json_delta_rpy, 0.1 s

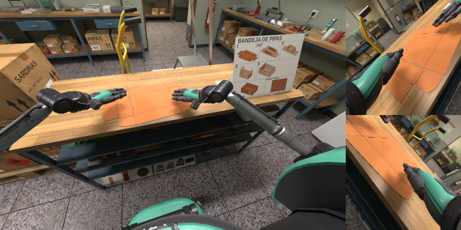R 515 -208 871, 13 5 -99, 91 39 14, 28, tips 56 104 74, 27 141 101, 4 154 102, -18 145 97, -39 120 89. L 554 115 896, 10 -22 -97, -87 46 -19, 28, tips 55 -104 74, 26 -141 100, 5 -153 102, -17 -145 98, -40 -123 86. Base. Camera 132 -22 1297, 63 -19 -75, -26 -96 3

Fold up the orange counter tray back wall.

{"right": {"position": {"x": 0.8, "y": 0.2, "z": -2.4}, "grip": 0.29}, "left": {"position": {"x": 5.3, "y": 3.9, "z": -8.1}, "rotation": {"roll": 2.3, "pitch": -0.7, "yaw": -3.2}, "grip": 0.29}}
